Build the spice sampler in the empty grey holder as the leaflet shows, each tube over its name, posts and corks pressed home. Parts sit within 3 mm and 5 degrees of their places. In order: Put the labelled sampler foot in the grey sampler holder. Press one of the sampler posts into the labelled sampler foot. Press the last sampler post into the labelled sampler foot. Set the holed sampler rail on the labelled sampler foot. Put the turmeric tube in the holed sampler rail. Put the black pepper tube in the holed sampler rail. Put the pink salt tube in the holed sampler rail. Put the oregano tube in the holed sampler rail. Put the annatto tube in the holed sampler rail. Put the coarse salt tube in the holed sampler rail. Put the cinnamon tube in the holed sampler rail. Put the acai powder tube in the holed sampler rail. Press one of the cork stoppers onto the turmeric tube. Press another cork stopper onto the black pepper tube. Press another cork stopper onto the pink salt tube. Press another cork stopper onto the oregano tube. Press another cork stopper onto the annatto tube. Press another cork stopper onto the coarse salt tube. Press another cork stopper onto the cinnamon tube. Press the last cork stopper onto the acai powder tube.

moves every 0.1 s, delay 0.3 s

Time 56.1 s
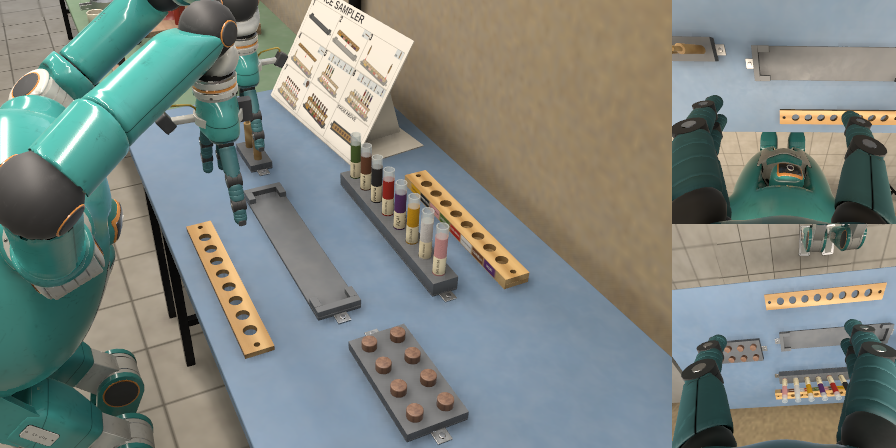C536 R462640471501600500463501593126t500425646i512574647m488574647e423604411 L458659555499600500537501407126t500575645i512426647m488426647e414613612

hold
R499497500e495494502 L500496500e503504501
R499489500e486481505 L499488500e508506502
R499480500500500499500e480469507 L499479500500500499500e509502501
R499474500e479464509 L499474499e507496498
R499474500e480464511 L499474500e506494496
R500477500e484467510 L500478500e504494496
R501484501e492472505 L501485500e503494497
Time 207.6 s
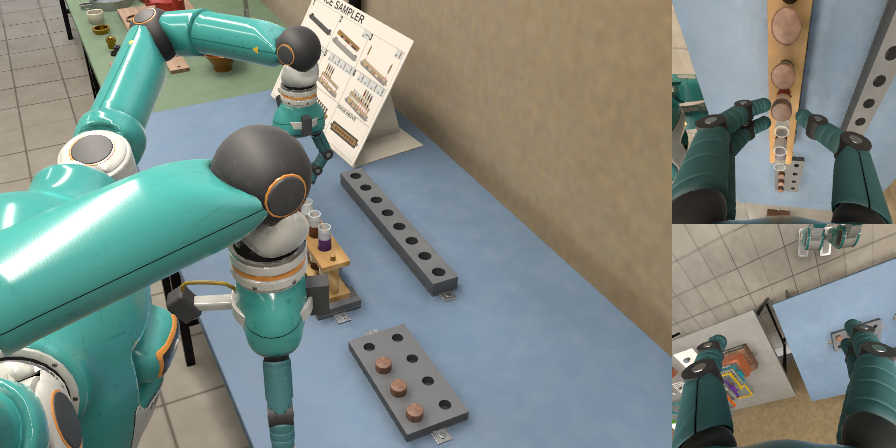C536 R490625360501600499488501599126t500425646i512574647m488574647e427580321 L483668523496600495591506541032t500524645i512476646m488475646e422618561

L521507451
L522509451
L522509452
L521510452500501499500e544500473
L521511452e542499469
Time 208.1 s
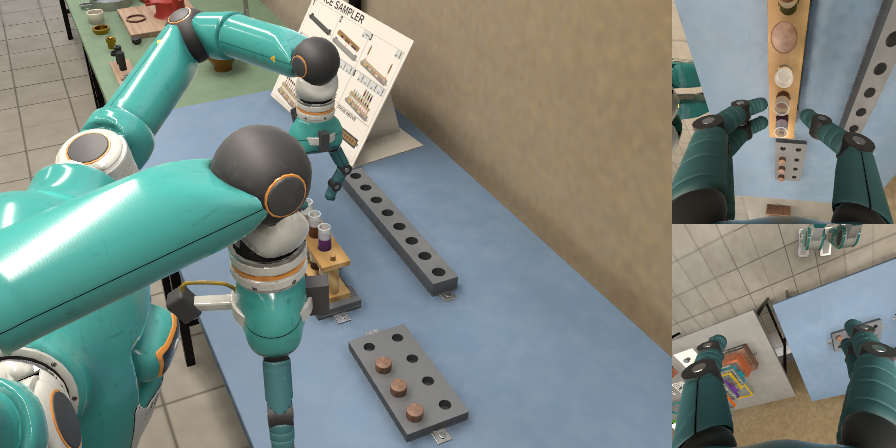C536 R490625360500600499488501599126t500425646i512574647m488574647e427580321 L493668502496600496591506541036t500527646i512474647m488474646e445618554

L521512452500500500500
L521514453
L520517454
L520519455500500499500
L520522455501500499500
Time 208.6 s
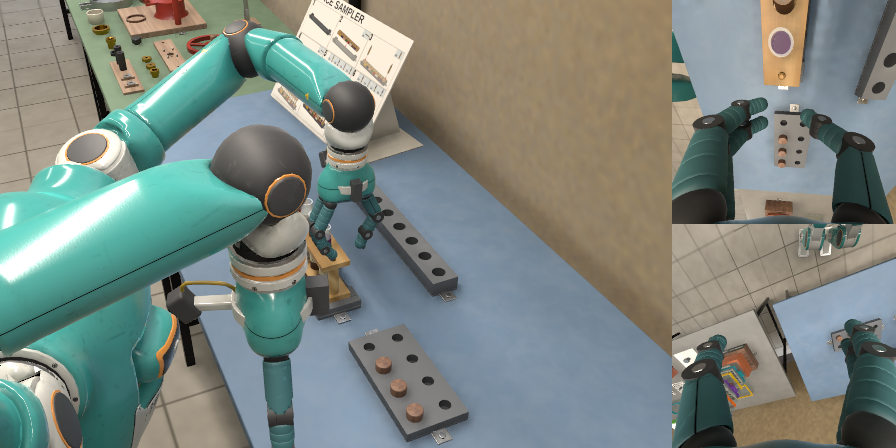C536 R490625360501600499488501599126t500425646i512574647m488574647e427580321 L505674476496600497591505540036t500527646i512474647m488474646e468619537

L518528460
L515532465
L510531476500500499500
L505525488e507509487
L502517496500500499500
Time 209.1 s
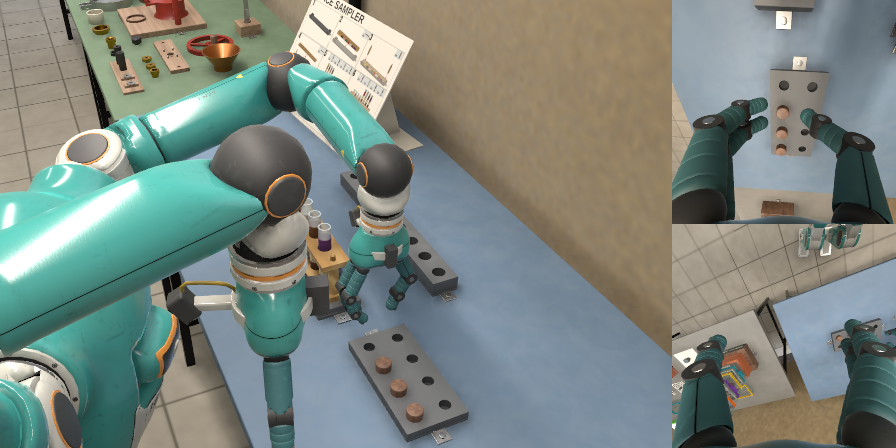C536 R490625360500600499488501599126t500425646i512574647m488574647e427580321 L516687453496600499591504540036t500527646i512474647m488474646e484626517

L500509499
hold
hold
hold
hold
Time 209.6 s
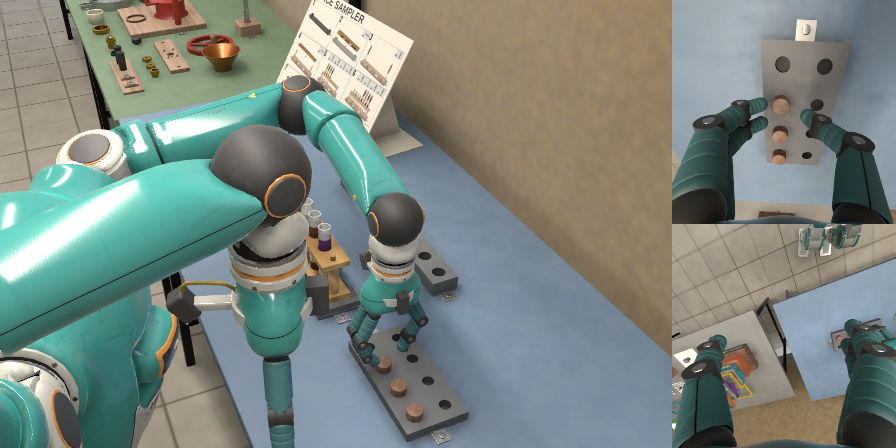C536 R490625360501600499488501599126t500425646i512574647m488574647e427580321 L519697448497600500591503540036t500527646i512474647m488474646e486629514

hold
L501506500
L501511500500500499500t500495500i500505500m500503501
L500513500t500494500i500506500m500504501
L500511500
L500507500t500494500i500506500m500506500
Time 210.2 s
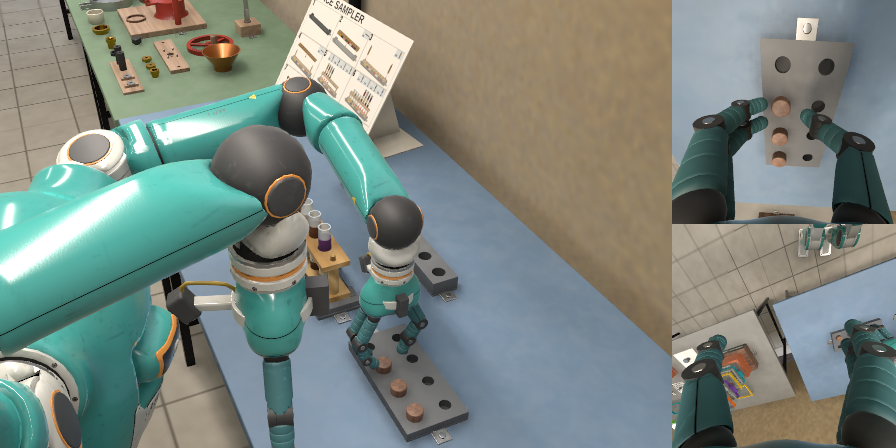C536 R490625360500600499488501599126t500425646i512574647m488574647e427580321 L519699448497600499591503540034t500526646i512475647m488475646e486631514

Lt500494500i500506500m500506500
Lt500494500i500506500m500506500
Lt500494500i500503500m500501500
Lt500498499i500502499m500503499
Lt500486494i500512495m500512495
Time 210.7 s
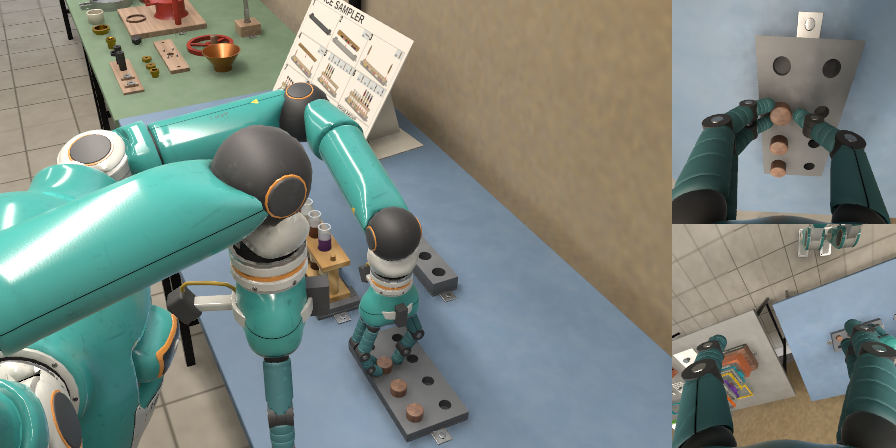C536 R490625360500600499488501599126t500425646i512574647m488574647e427580321 L519702448498600499592502540018t500517646i512483647m488481647e486632514

Lt500475486i500522490m500523490
L500498500t500467479i500528486m500529486
L500490501t500468480
L500480504t500469481i500526487
L501474516t500470482m500529486
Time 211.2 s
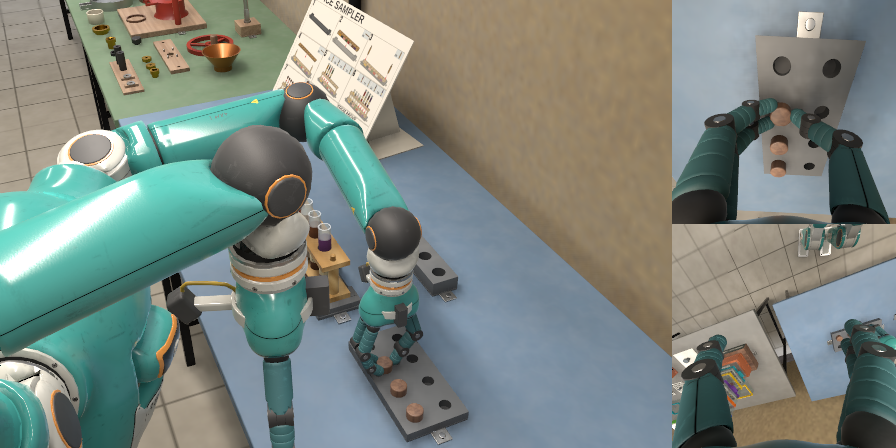C536 R490625360500600499488501599126t500425646i512574647m488574647e427580321 L519702448498600499592502540013t500514645i512485646m488482647e486632514

L500473530
L500474541
L500477547
L500478550
L497479550
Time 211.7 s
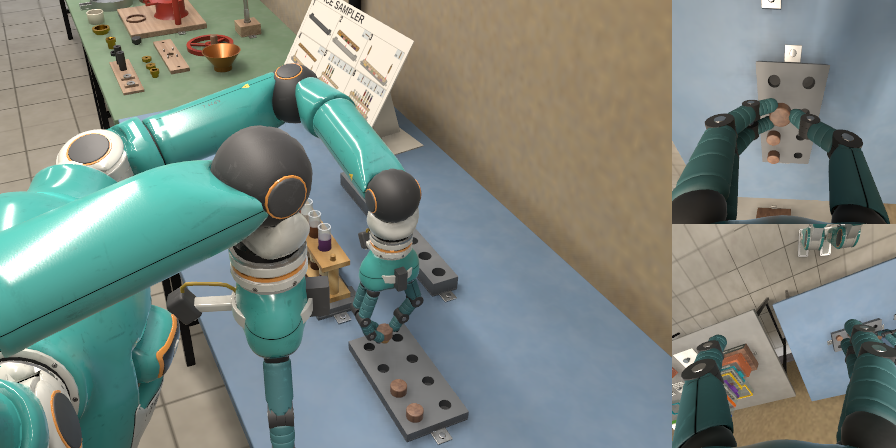C536 R490625360500600499488501599126t500425646i512574647m488574647e427580321 L519689460498600499591502540013t500514644i512485646m488482646e481626523

L492479549e471488532
L486478547
L480478544
L475478542
L470479539
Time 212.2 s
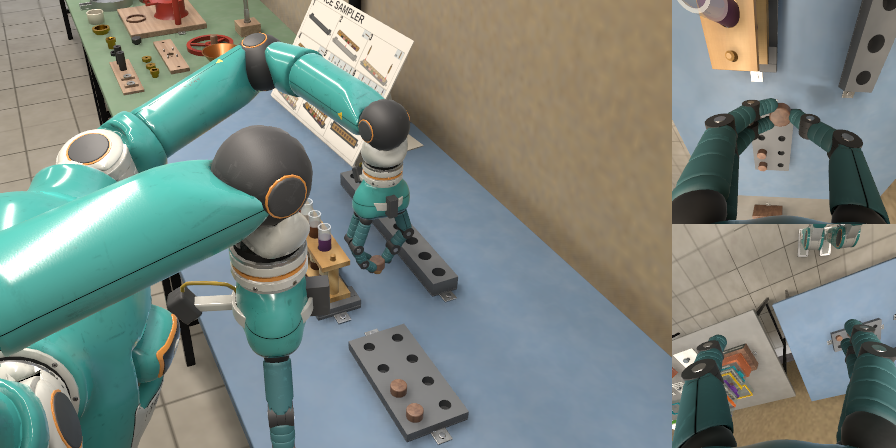C536 R490625360501600499488501599126t500425646i512574647m488574647e427580321 L514677487498600499592503540013t500514644i512485646m488482646e465620541

L466479536
L464481534
L464485532
L470493526500500502500
L479500519
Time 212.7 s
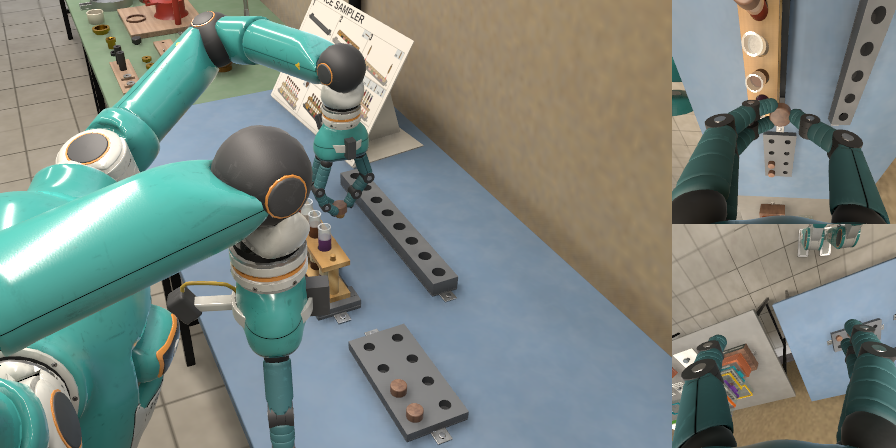C536 R490625360500600499488501599126t500425646i512574647m488574647e427580321 L497666507498600498592502540013t500514644i512485646m488482646e442617555

L489504510
L496505504
hold
hold
hold
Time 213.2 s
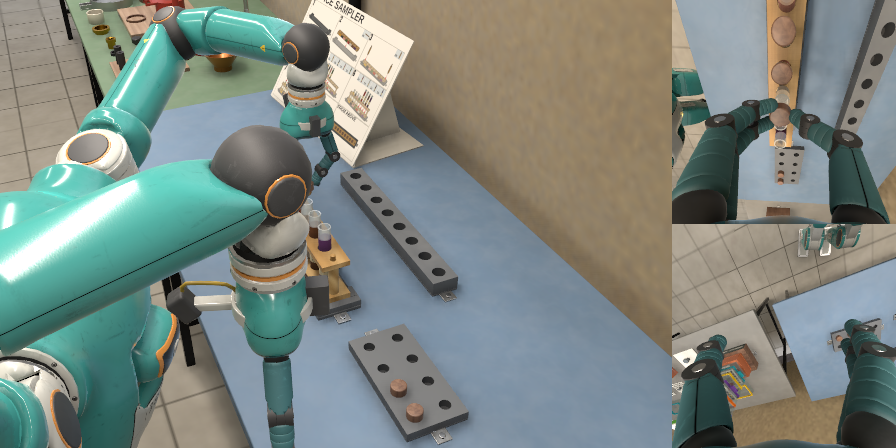C536 R490625360500600499488501599126t500425646i512574647m488574647e427580321 L487665515497600498592504540013t500514644i512485646m488482646e429617560

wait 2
L500505501499499500500
L500510501497499500500
L500511501
L500510501
L500511500
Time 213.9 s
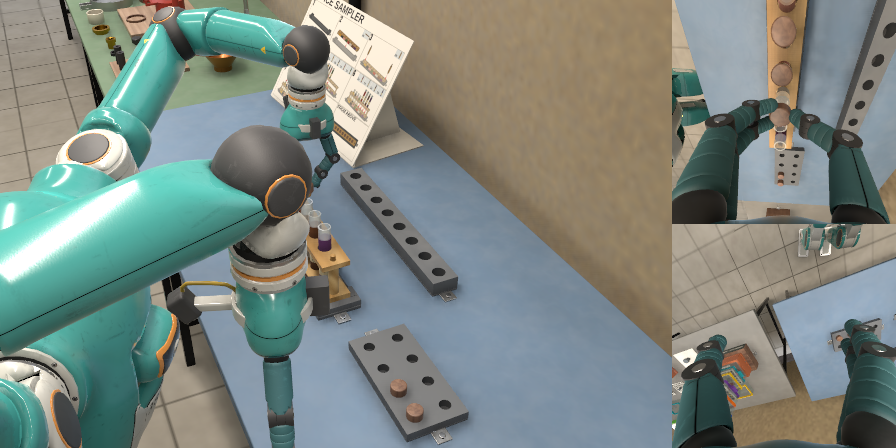C536 R490625360500600499488501599126t500425646i512574647m488574647e427580321 L487667515496600497591505541013t500514644i512485646m488482646e428618560

L500512500
L500512500
L499515500
Lm500528487
L500513501
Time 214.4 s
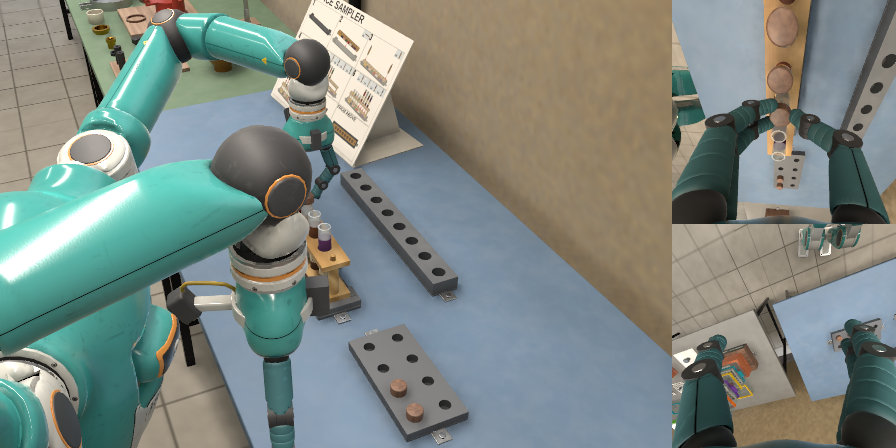C536 R490625360501600499488501599126t500425646i512574647m488574647e427580321 L487672516497600495591505541012t500514644i512485646m488482646e428619560

hold
hold
hold
L499507502t500484492i500513495m500515495
L499502502t500501500i500501500m500501500
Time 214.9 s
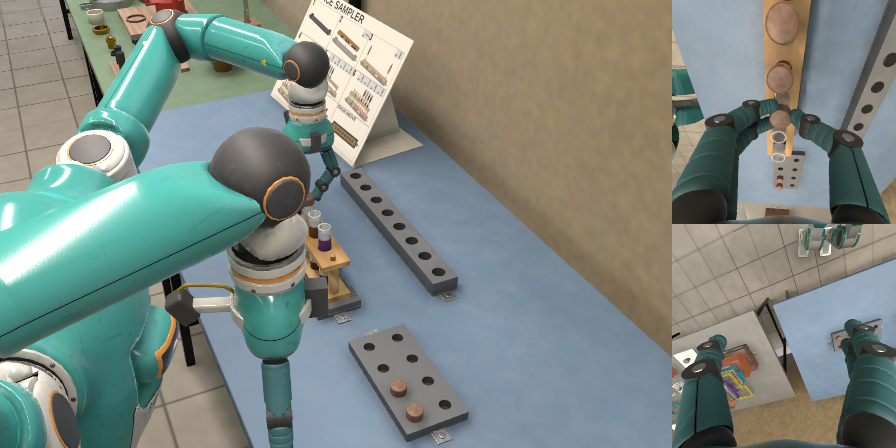C536 R490625360500600499488501599126t500425646i512574647m488574647e428580321 L487672515497600495591505541012t500514644i512486645m488482646e428619560

L500501501t500501500i500499500m500499500
Lt500502500i500497500m500497500
Lt500502500i500496500m500497500
L500499500t500508500i500491500m500493500
L500490500t500510501i500491501m500492500
L501481498t500508501m500496500
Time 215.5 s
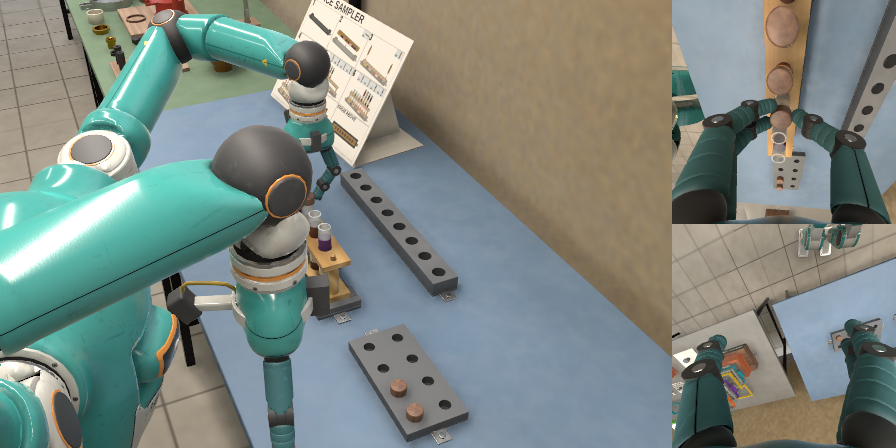C536 R490625360500600499488501599126t500425646i512574647m488574647e427580321 L487672516496600495591505541019t500517644i512483645m488479646e428619560

L505482488e511493495
L510489477501500500500
L516499465
L520507456
L521512453
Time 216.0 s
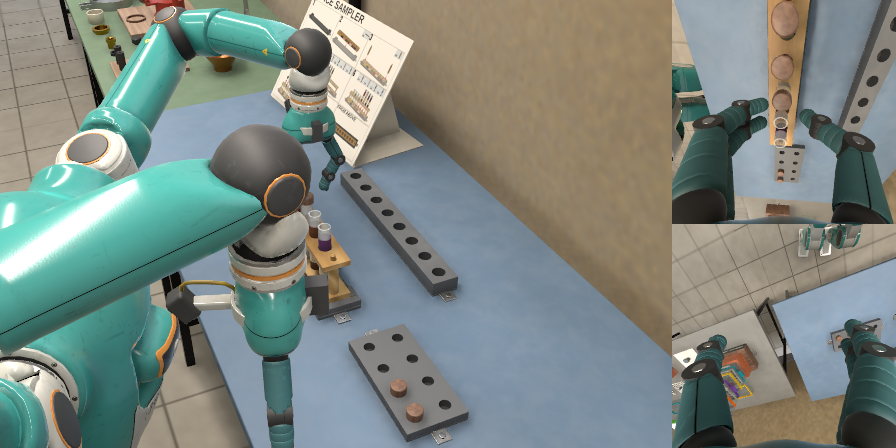C536 R490625360501600499488501599126t500425646i512574647m488574647e427580321 L489666511497600496591505541035t500526645i512475646m488473646e433617558

L521514453500500499500
L520516453e542501472
L520517453e540501469
L520518453
L520519454500500500500
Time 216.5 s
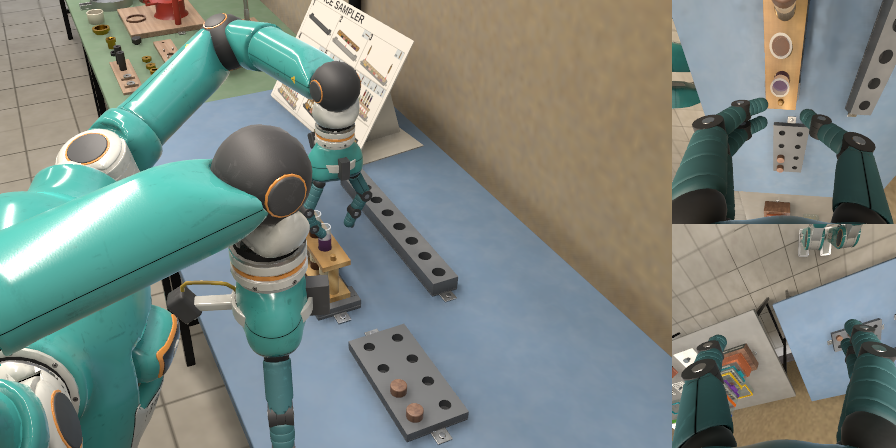C536 R490625360501600499488501599126t500425646i512574647m488574647e427580321 L501672486497600497591504541035t500527645i512475646m488474646e457617546

L520519455
L519519455
L519520454
L519521455
L519522457
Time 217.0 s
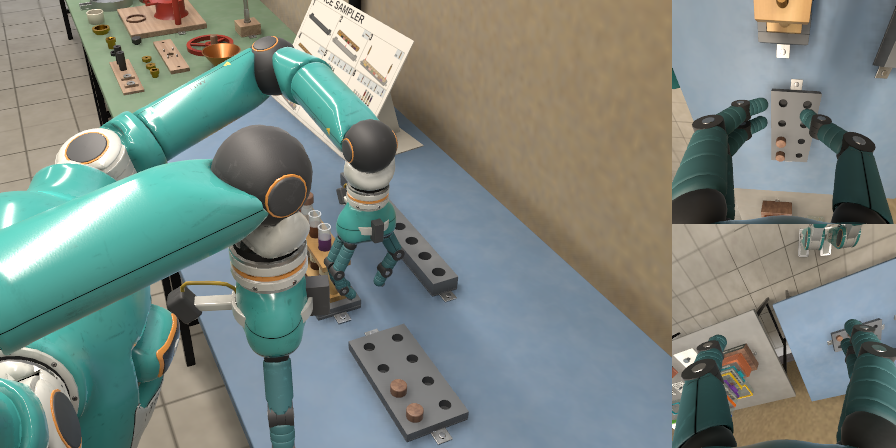C536 R490625360500600499488501599126t500425646i512574647m488574647e427580321 L513682461497600498591504541035t500527645i512475646m488474646e477621527

L517523460501501499500
L513521469
L509517479
L505511489
L502507496
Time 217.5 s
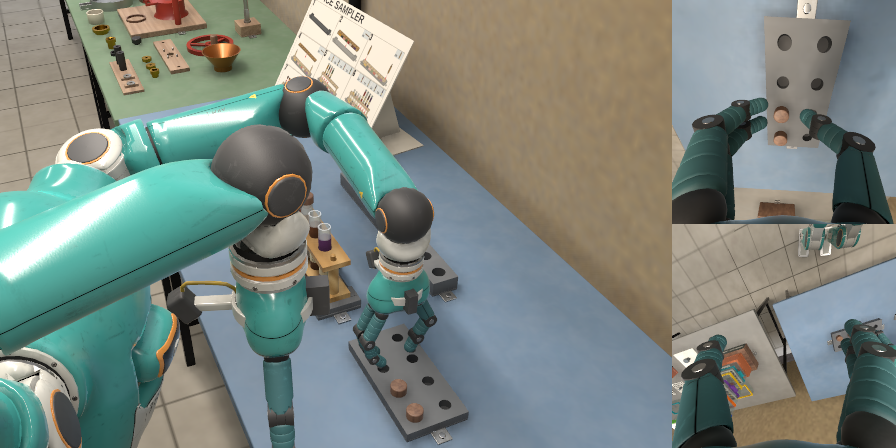C536 R490625360500600499488501599126t500425646i512574647m488574647e427580321 L523694440497600500592503540035t500527645i512475646m488474646e489629505

hold
L500501500
hold
hold
hold
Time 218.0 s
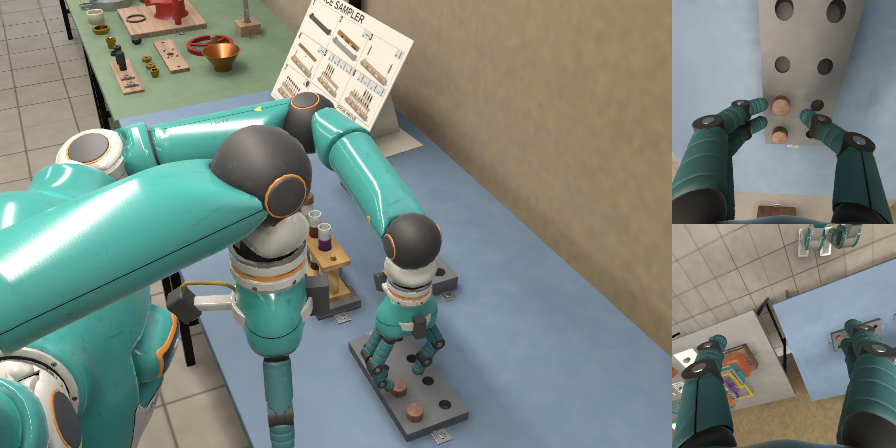C536 R490625360500600499488501599126t500425646i512574647m488574647e427580321 L524697437498600499592502540035t500527645i512475646m488474646e490631502

L500505500500499500500
L499511500t500496500i500504500m500504500
L499513499e501503498
L500511499t500495500i500505500m500505500
L500506500t500496500i500504500m500505500
Lt500496500i500504500m500504500
Lt500496500i500504500m500504500
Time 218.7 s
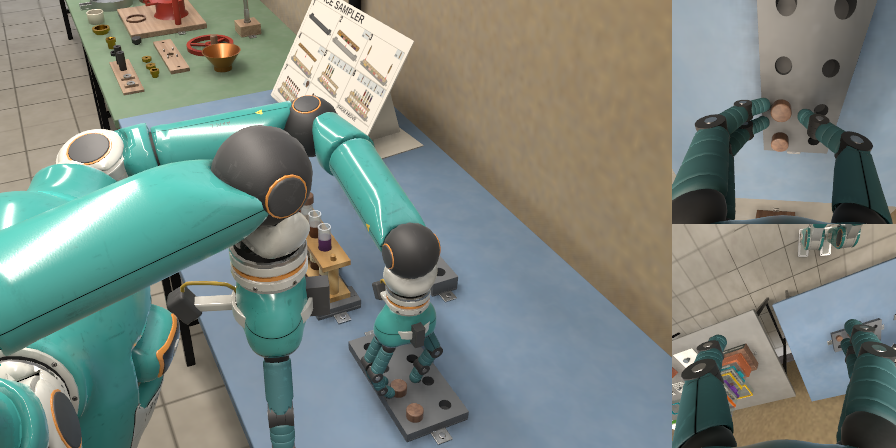C536 R490625360500600499488501599126t500425646i512574647m488574647e427580321 L524702437498600499591502541028t500523645i512478646m488477646e490632501

Lt500496500i500504500m500504500
Lt500496500i500504500m500504500
Lt500498500i500502500m500501500
Lt500488495i500509497m500509497
L501499500t500476488i500519492m500519492
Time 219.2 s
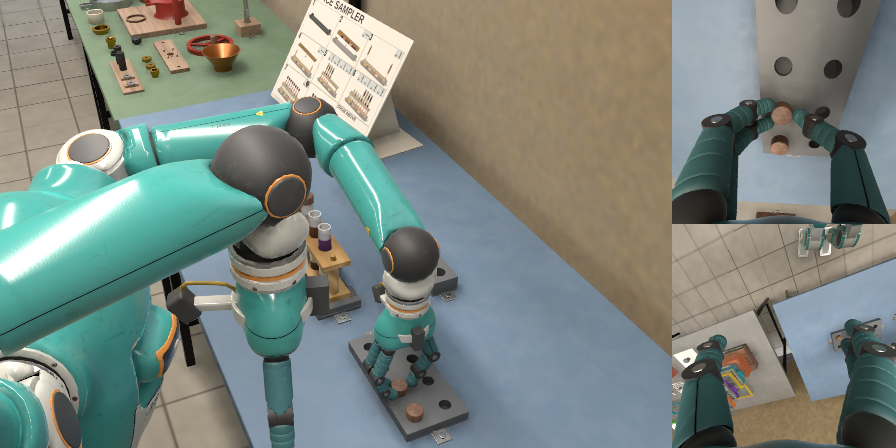C536 R490625360501600499488501599126t500425646i512574647m488574647e427580321 L524702437498600499591502541018t500518645i512483647m488482647e490633502

L500491500t500468480i500526487m500527487
L499482503t500470481
L495476513t500470482i500526487m500527487
L489474525t500471483m500528487
L485472535
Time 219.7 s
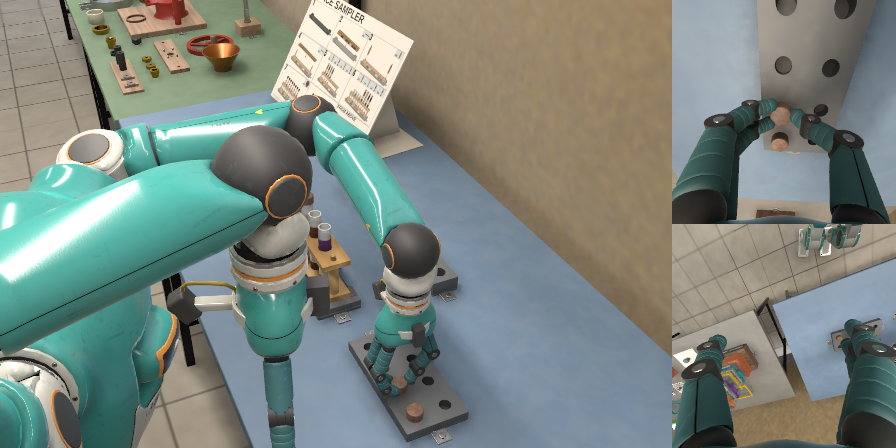C536 R490625360500600499488501599126t500425646i512574647m488574647e427580321 L524698437498600499591502541013t500514644i512485646m488483646e490631502

L482473541
L481474543
L481474544
L481474544
L480475545
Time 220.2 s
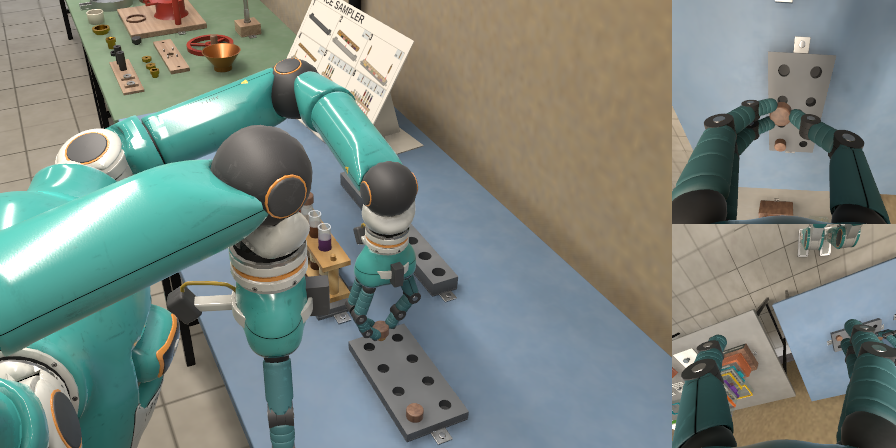C536 R490625360500600499488501599126t500425646i512574647m488574647e427580321 L515684456498600499591502541013t500514643i512485646m488483646e481622521

L480476545e466487535
L480477545
L480478546
L480480546
L480483547
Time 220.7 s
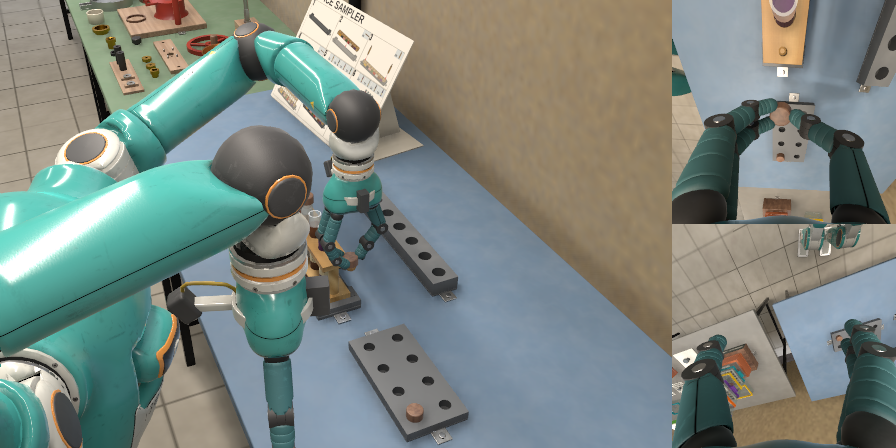C536 R490625360500600499488501599126t500425646i512574647m488574647e428580321 L503670480498600499591503541013t500514643i512485646m488483646e463616542

L480488545
L484497536501500501500
L489505524
L495508512
L499507504
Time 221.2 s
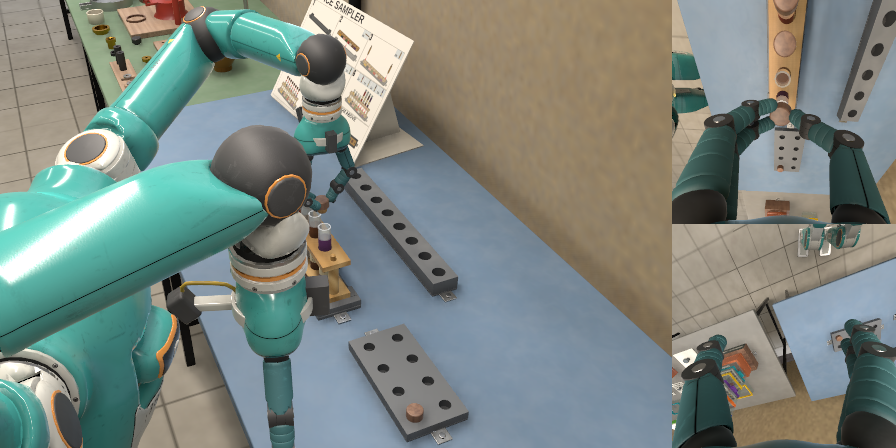C536 R490625360501600499488501599126t500425646i512574647m488574647e427580321 L492663503497600498591503541013t500514643i512485646m488483646e441616555

hold
hold
L500500500
Lt500472484m500528486
hold
hold
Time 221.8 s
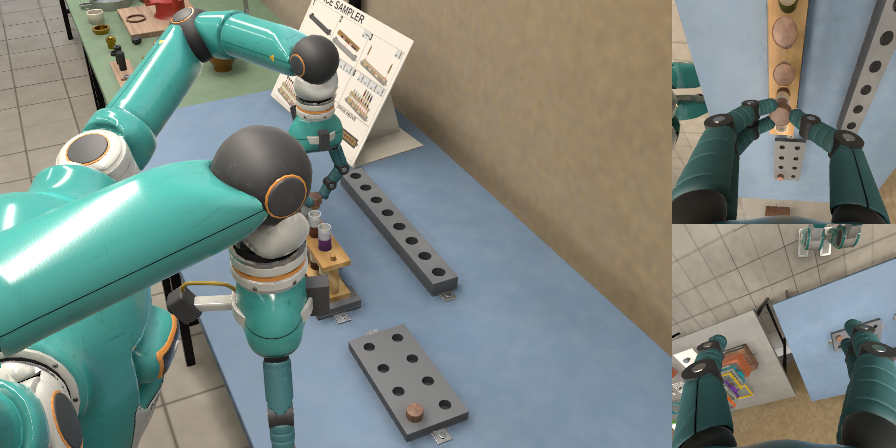C536 R490625360500600499488501599126t500425646i512574647m488574647e427580321 L491666506497600499591503541013t500514643i512485646m488483646e438617557

L500504501497500500500
L500509501495500500500
L500511501
L500510500
L500510500
L500512500e499499500
L500512500
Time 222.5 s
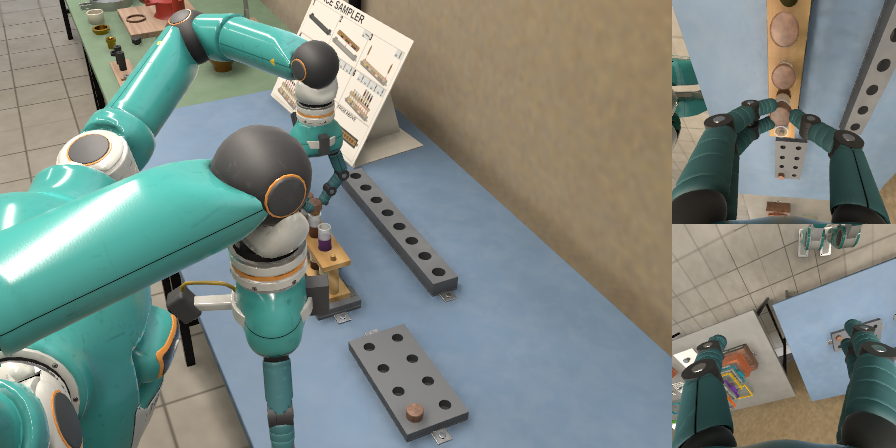C536 R490625360500600499488501599126t500425646i512574647m488574647e427580321 L491670506497600495591505540013t500514643i512485646m488483646e436618558

L499514500500501501500
L499514501t500470482i500525488m500526488
L500513501500500501500
hold
hold
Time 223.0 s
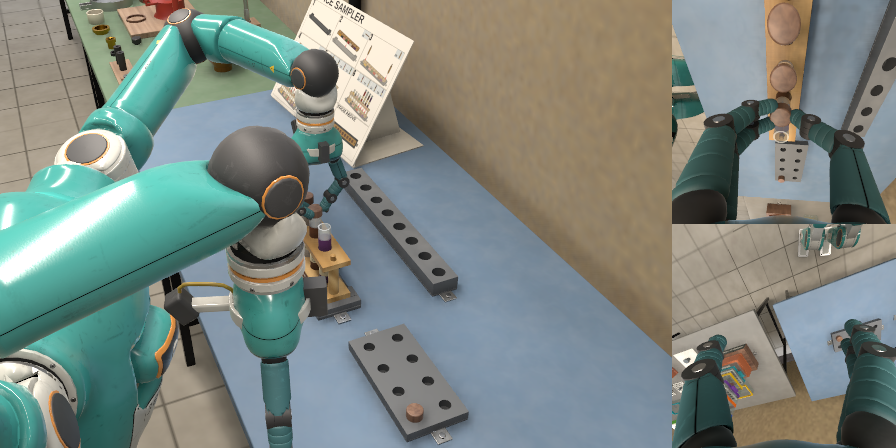C536 R489625360501600499488501599126t500425646i512574647m488574647e427580321 L490672506497600494592505540012t500514643i512485645m488484645e436618558

L500507501t500477488i500520492m500521492
L500501501t500492497i500507498m500507498
L500501501t500501500i500499500m500499500
Lt500502500i500498500m500498500
L500501500t500503500i500497500m500497500
L500499500t500503500i500496500m500497500
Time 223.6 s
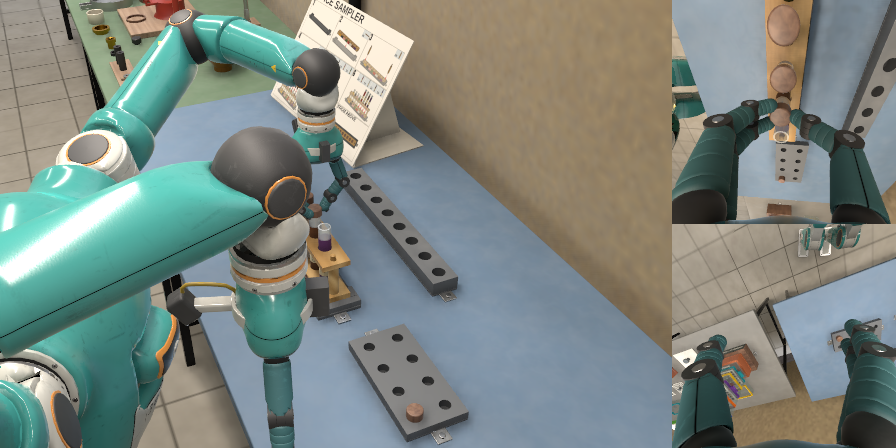C536 R490625360500600499488501599126t500425646i512574647m488574647e428580321 L491672506496600494591506540015t500515644i512484646m488482646e436618558

L500491500t500508501i500492501m500494500
L501484498t500508501
L505487489501500500500t500507501
L510495478t500504501
L516503465501500500500
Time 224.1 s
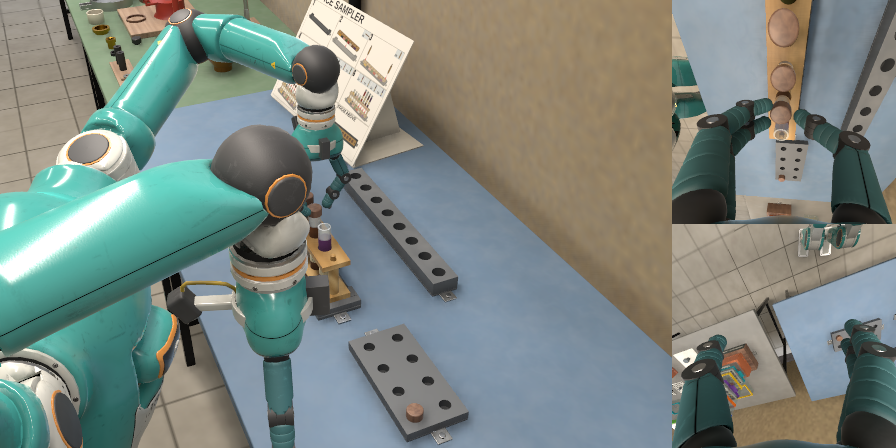C536 R490625360501600499488501599126t500425646i512574647m488574647e427580321 L491668506497600494591506540029t500523644i512477646m488476646e436617557

L520509456i500499500
L521512451e543499473
L520514452
L521515452
L521517452
